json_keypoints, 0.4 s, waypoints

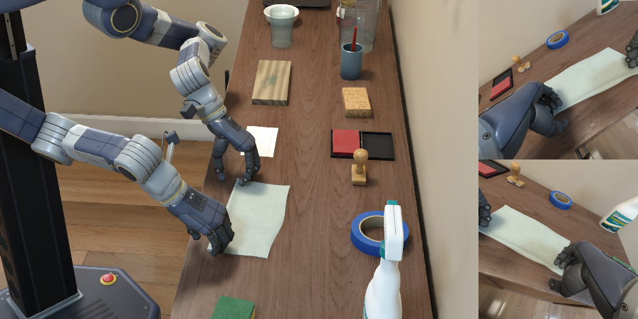R 525 126 842, -16 13 -98, 79 61 -5, 29, tips 15 25 124, 21 69 125, 4 69 125, -13 69 121, -28 71 109. L 404 285 842, 8 -19 -98, -79 -61 5, 29, tips 15 -25 124, 21 -69 125, 4 -69 125, -13 -69 122, -28 -71 109. Camera 1438 -519 1790, -65 51 -57, 63 78 -1
{"right": {"points": [544.5, 110.0, 959.6, 505.7, 110.6, 843.4, 544.6, 140.4, 840.9], "thumb": [15.0, 24.8, 124.4], "index": [20.9, 68.9, 125.0], "middle": [4.1, 68.9, 125.2], "ring": [-12.9, 69.3, 121.3], "little": [-27.7, 70.9, 108.9]}, "left": {"points": [393.6, 308.0, 959.9, 384.2, 270.3, 843.7, 423.0, 300.0, 841.2], "thumb": [15.2, -24.8, 124.3], "index": [20.9, -68.7, 125.0], "middle": [3.7, -68.9, 125.3], "ring": [-12.6, -69.1, 121.6], "little": [-27.8, -71.3, 108.9]}}

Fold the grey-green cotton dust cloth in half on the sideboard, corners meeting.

{"right": {"points": [527.8, 97.2, 1019.4, 502.1, 107.5, 900.2, 540.6, 137.3, 904.4], "thumb": [14.8, 24.6, 124.4], "index": [21.0, 68.9, 125.7], "middle": [4.2, 69.0, 125.2], "ring": [-13.0, 68.6, 122.0], "little": [-27.7, 70.4, 109.1]}, "left": {"points": [376.6, 293.9, 1019.9, 379.7, 266.6, 900.6, 418.5, 296.3, 904.9], "thumb": [15.2, -25.0, 124.3], "index": [20.9, -68.5, 124.9], "middle": [3.8, -68.6, 125.6], "ring": [-12.5, -68.7, 121.7], "little": [-27.9, -71.0, 109.6]}}
